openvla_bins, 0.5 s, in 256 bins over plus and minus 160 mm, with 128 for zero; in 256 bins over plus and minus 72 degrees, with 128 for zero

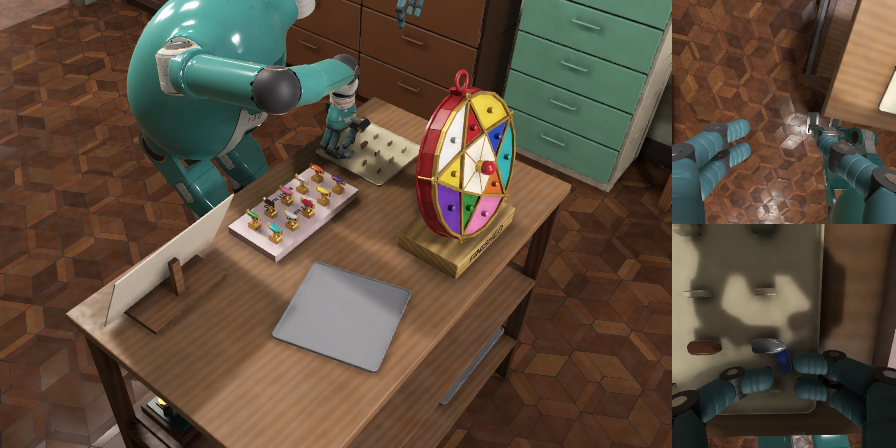R 14 -184 1757, -1 73 69, -62 54 -58, 15, tips 0 -17 128, 12 15 129, -12 15 129. L 195 -565 1891, -2 73 68, -48 59 -65, 60, tips 0 39 145, 12 -38 146, -12 -38 146. Base. Camera 1090, 2 -73 -68

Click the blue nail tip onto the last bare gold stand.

127 134 134 128 128 128 43 128 127 129 128 129 129 128 128 129 128 128 128 128 128 128 121 128 128 128 128 128 128 128 128 128 128 128 128
